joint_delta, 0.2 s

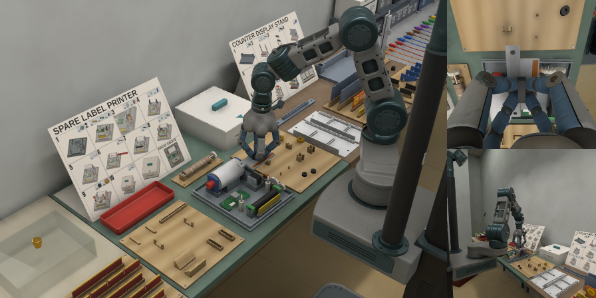R joints 62 -95 17 114 0 48 -100, 437 44 116, 1 0 -100, -67 74 -1, 19, tips 0 -19 156, 19 0 156, 0 19 156, -19 0 156. Torso joints 577. Base. Camera -374 1217 1130, 51 -64 -58, -77 -64 2

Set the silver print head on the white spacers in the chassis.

R475429490516494499601485t500516491i474500484m500475485r525500485 B500500500
